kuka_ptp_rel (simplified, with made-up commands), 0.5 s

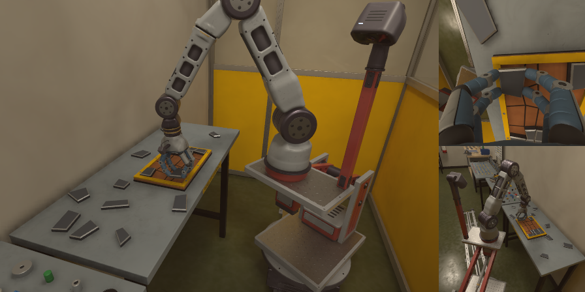R joints 36 25 126 3 34 21, 633 -234 51, -6 8 -100, 51 -86 -9, 41, tips 18 -28 146, 18 29 146, -18 26 145, -18 -26 145. Torso joints 361. Base. Camera 1051 476 546, -59 -68 -43, -76 65 2

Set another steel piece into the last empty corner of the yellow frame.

PTP_REL {A1 0.01, A2 0.74, A3 0.19, A4 0.09, A5 -0.93, A6 -0.12}
GRIP(26.2)
